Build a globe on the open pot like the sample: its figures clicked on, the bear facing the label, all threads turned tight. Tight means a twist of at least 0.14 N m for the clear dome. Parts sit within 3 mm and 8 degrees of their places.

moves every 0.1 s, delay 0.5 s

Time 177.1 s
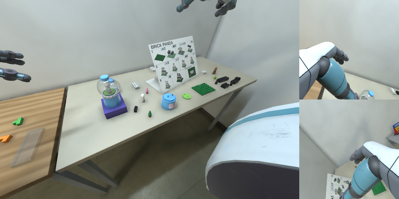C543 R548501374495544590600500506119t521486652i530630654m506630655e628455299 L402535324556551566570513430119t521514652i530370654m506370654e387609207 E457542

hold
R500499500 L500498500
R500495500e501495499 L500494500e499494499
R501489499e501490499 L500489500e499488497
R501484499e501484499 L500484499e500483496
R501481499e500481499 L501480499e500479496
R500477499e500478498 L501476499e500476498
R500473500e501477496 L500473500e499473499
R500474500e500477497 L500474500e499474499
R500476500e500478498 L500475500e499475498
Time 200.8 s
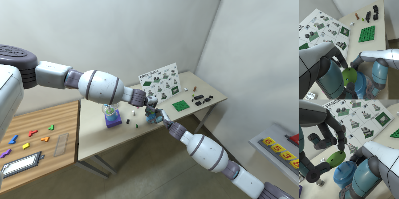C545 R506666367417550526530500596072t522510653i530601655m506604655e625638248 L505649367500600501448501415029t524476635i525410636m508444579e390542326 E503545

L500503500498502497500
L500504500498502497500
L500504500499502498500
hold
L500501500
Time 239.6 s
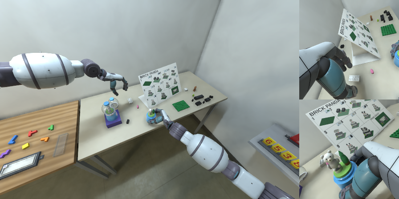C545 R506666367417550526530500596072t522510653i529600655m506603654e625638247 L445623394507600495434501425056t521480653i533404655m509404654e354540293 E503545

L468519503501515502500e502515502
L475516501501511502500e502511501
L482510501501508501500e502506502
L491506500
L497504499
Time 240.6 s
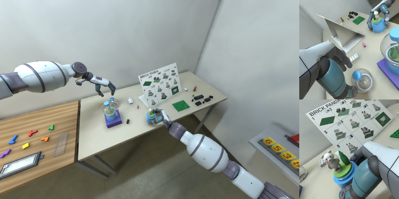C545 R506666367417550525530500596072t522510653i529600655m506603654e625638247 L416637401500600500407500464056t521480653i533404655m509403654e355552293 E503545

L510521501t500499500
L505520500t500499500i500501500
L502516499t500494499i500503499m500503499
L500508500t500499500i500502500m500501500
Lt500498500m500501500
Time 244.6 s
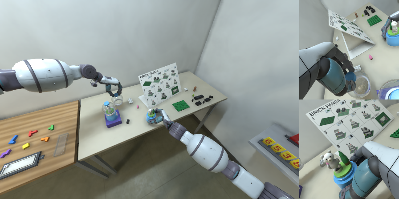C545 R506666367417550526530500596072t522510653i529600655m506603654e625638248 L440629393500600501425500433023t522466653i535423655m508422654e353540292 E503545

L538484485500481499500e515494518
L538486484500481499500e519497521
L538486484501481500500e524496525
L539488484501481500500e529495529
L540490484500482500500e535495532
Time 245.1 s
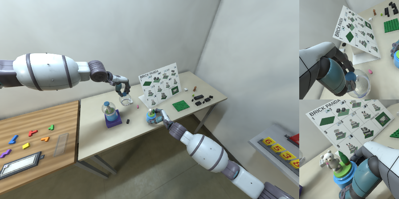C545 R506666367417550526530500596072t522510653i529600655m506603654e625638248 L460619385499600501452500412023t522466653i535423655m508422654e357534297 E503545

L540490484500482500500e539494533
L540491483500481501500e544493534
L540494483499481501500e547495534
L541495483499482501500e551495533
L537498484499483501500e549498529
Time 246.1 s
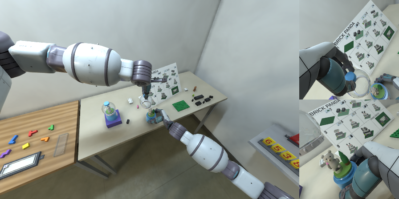C545 R506666367417550526530500596072t522510653i529600655m506603654e625638248 L500610369498600501517501401023t522466653i535423655m508422654e393530327 E503545

Li497516494m500510496
hold
L501502499
L500512499
L499524499501500499500
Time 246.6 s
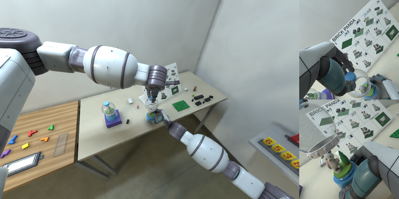C545 R506666367417550526530500596072t522510653i529600655m506603654e626638247 L506612367498600501527502404023t522466653i535423655m508422654e402531331 E503545

L498534499e501519502
L498536500e503519502
L500530500e503516502
L500521500e502512501
L500511500
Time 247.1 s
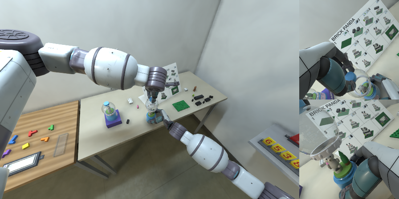C545 R506666367417550526530500596072t522510653i529600655m506603654e625638248 L506617366499600501526502404023t522466653i535423655m509422654e402534332 E503545

hold
hold
hold
hold
L500501500501500501500
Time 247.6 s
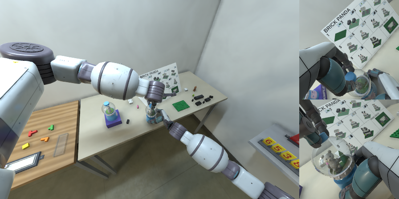C545 R506666367417550526530500596072t522510653i529600655m506603654e625638247 L505631366499600502526502404023t522466653i535423655m509422654e403542333 E503545

L499502500
L500504500
L500504500
L500505500
L500505500t505474492
L500505500
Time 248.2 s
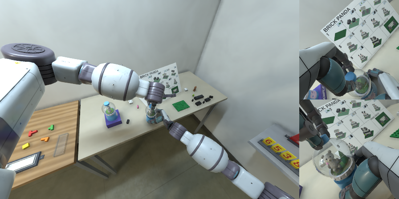C545 R506666367417550526530500596072t522510653i529600655m506603654e625638248 L505631366498600503526503404023t522466653i535423655m509422654e403542333 E503545

L500500500
hold
hold
hold
hold
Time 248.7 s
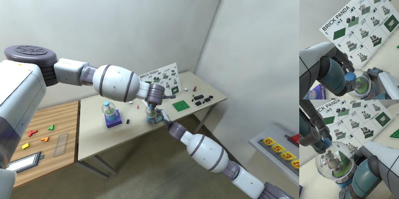C545 R506666367417550526530500596072t522510653i529600655m506603654e625638248 L505633367498600503526503404023t522466653i535423655m509422654e404543333 E503545

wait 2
L501500500500511501500
L501501499500527501500
L500501499500537500500
L499501499500539499500
L499501499500540499500
L500501500500540499500
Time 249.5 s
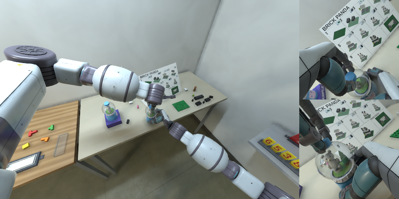C545 R506666367417550525530500596072t522510653i529600655m506603654e625638248 L505633366498600502521503402023t523466653i535423655m509423654e402543332 E503545

L500502500500540499500
L500501499500540499500
L500502498499540499500
L501502499498539499500
L501501507497529498500
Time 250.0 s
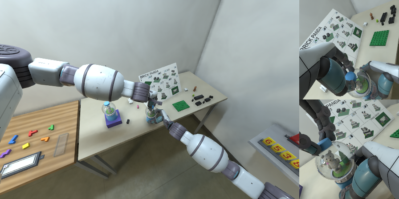C545 R506666367417550526530500596072t522510653i529600655m506603654e626638248 L505633366499600503455503411023t523466653i535423655m509423654e386539324 E503545

Rt502526498i500485499m500493500 L501502508490517497500
L503499496482516497500
L503498487483529497500t502474492i496517494m500508497
L499500488493547497500
L496504494505561496500
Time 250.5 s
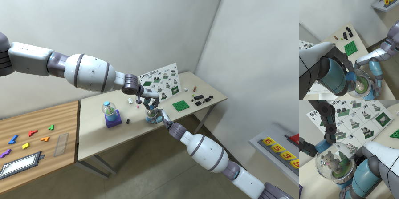C545 R506666367417550526530500596072t522509653i529600654m506603654e625638248 L505633367502600502409503458023t523466653i535423655m509423654e388521323 E503545

L497506502513560494500
L499506503511539495500
hold
L499504499500502501500
hold
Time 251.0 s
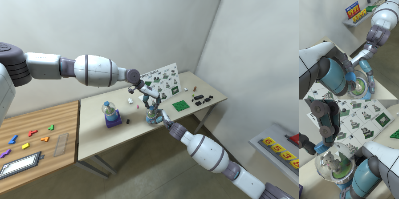C545 R506665366417550526529499596072t520509653i530599655m507603655e626638247 L506633365501600491401502512023t521466653i534423655m509422653e388543324 E503545

Lt502486497i498508498m500504499e505490503
L500504500499500503500t501500500i500501500m500501500
L500503500499500504500t500501500i500499500m500499500
L500503499499500504500
L499502500500491503500t500500499i500499500m500498500
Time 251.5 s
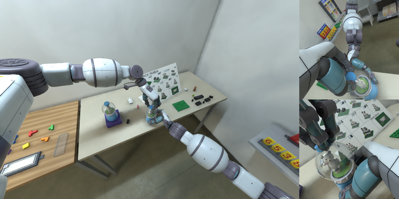C545 R506666367417550526530500596072t522509653i530600655m506603655e626638248 L506633366504600500411503545023t522466653i534423655m509423654e390551326 E503545

Rt503527497i499486498 L498502500500474502500i500499500e484485492
L498501499500462500500t500503500i500494500m500494501
L498501499500464499500t500506500i500490499m500490500e484472490
L499500500500471499500t500505501i500493500m500490501
L500500501500475500500t500501500m500493500
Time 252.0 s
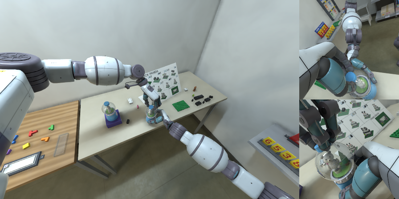C545 R506666367417550525529500596072t522509653i530600655m506603655e625638248 L506634366499600499409500541027t522469653i534421655m509422654e392546327 E503545

L501500500500477500500t500498500m500499500e508461499
L500500499500478500500m500502500e510465500
L500499499500479500500m500503500e502482498
L499502498500479500500e492507497
L499499500500480500500e485525495
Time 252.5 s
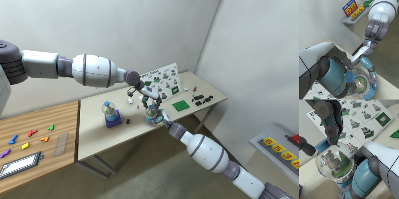C545 R506666367417550526530500596072t522510653i529601655m506604655e625638247 L505633366499600499401499486042t522474653i534412655m509410654e386532323 E503545

L499500501500480500500e482536494
Rt501525498i500484498m500491498 L499499502501476500500e485539494
L500500501501470500500
L500499500501465500500
L501500500500460500500e511523508
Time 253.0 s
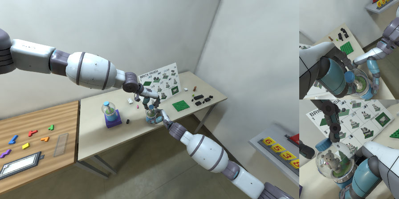C545 R506666367417550526530500596072t522510653i529601655m506604655e625638247 L505634365500600498413499450039t522472653i534413655m509413654e385527322 E503545

L500501500500453500500
L500500500501449500500e534518520
L501501500501447501500
L501500500501458501500e540512520
L501502498500478502500
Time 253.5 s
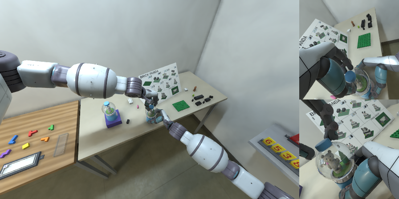C545 R506666367417550526530500596072t522510653i530601655m506603654e625638248 L505633366501600498453499412039t522472653i534413655m509413654e383544321 E503545

hold
hold
hold
hold
hold
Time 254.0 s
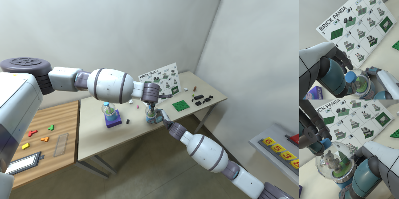C545 R506666367417550526530500596072t522510653i530600655m506603654e625638247 L504633366503600501525500403039t522472653i534413655m509413654e397551330 E503545

hold
L500501500
hold
hold
hold
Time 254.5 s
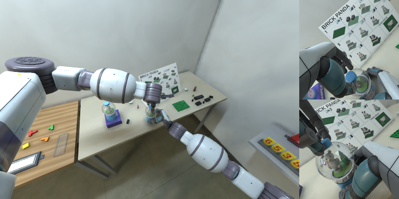C545 R506666367417550526530500596072t522510653i530600655m506603654e625638247 L505633366501600500526500403039t522472653i534413655m509413654e399551330 E503545

Lt499497500i500505500m500503500
Lt499496500i500506500m500505500
Lt500496500i500507500
Lt500496500i499507499m500505500
Lt500496500i499504499m500505500
Lt500499500i500501499m500505500
Lt500501500m500505500
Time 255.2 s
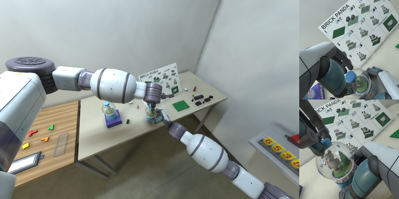C545 R506666367417550526530500596072t522510653i530600655m506603654e625638248 L505633366501600500526500403035t522470653i534415655m509414654e399551331 E503545

Lt500495499i499504499m500502499
Lt500493499m500502499
hold
L500500500499511500500m500503499
L500500500499532500500t501493498i500505499e471489486
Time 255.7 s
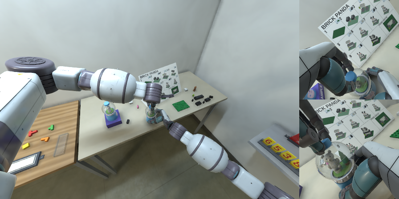C545 R506666367417550526530500596072t522510653i530600655m506603654e625638248 L505633366501600500526500403027t521468653i534419654m509421655e399551331 E503545

L499501500500547500500
L499501499500553499500t501492498i499506499m500504499e459482477
L499500499500551499500t500490498i499507498m499505498
L500501499500545499500e479479486
L500501500499539499500
L500501500499534499500t501488497i499508498m500506498
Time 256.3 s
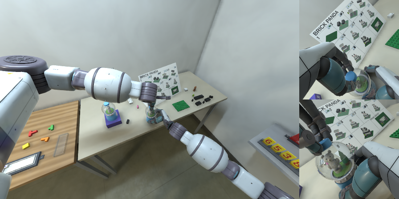C545 R506666367417550526530500596072t522510653i530600655m506603654e625638247 L505634367500600499488499401025t522466653i534420655m509421654e390548326 E503545

L500501500499528499500e505474502
L500501499499524500500t501486497e512469505
L499501500499522500500
L499501500499522500500t502485496i499509498m500507498e505496503
L499502501499523500500e496525501
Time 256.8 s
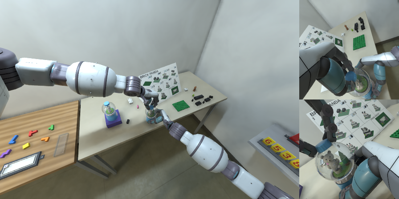C545 R506666367417550526529500596072t522509653i530600655m506603654e625638247 L505634366500600499422499437024t521466653i534420654m509422654e381537320 E503545

L499502500499524501500t502483495i498510497m500509497e492545499
Rm501493499 L498501499499526501500e494550498
L499501499499527500500t502481495i498511497
L499502500499531500500
L500502500499538501500t503479494i499512496m499510496
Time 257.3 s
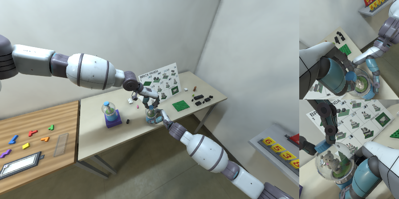C545 R506666367417550526530500596072t522509653i530600655m506603654e625638247 L505633366500600500404500474024t521465653i534420655m509421654e384532322 E503545

L500502499499537501500e526516515
L500502499500522501500t503478493i498513496
L499501500500507502500t504477493m500511496
Lt504476493i498513496
hold
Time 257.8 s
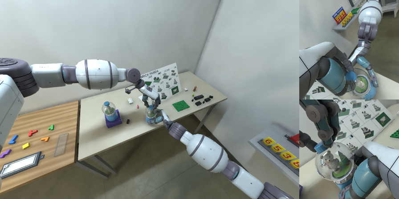C545 R506666367417550526530500596072t522509653i530600655m507603654e625638248 L505633367500600500404500527024t521465653i534421655m509422654e387552324 E503545

L499501500500500501500t502485496i499508498m500507498
L499501500t500497500i499501500m500501500
Lt500501500i500499500m500499500
L498500500
L499500500501493500500t500500499i500499500m500499500
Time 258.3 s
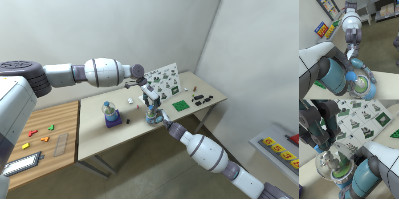C545 R506666367417550526530500596072t522509653i530600655m507603654e625638247 L505633366500600499411500545023t521465653i534421654m509422654e391553326 E503545

L499500500501478500500t501501500m500499500
L499499499500464500500t501504500i499496500m500496500e476482487
L499499499500463500500t501506500i500494500m500492500
L499499500501468500500t501504500m500492499
L500499501501472500500t501501500e492475494
L500499501501473499500m500499500
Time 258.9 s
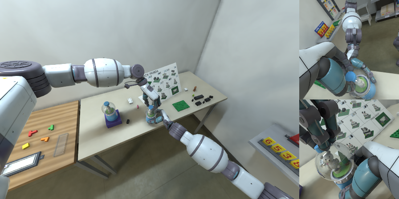C545 R506666367417550526530500596072t522509653i530600655m507603654e625638247 L505633366500600500408500539027t520467653i534419655m509420654e388552324 E503545

L501499499500474499500t500499500m500502501e494488495
L500500498500474500500e491511494
L500500499500474500500e488529492
L500500501501474500500e489539492
L500500501501470500500
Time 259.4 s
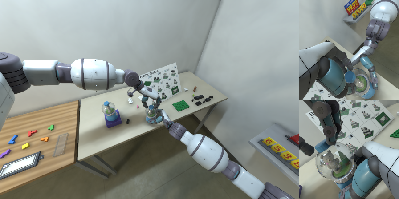C545 R506666367417550526530500596072t522509653i530600655m507603654e625637247 L505633366499600500402499482040t521472653i534413655m509410654e382539320 E503545

L500499501501465500500
L501498500501462500500
L501500500501457500500
L501500500501451500500e531522517
L501500500501448501500
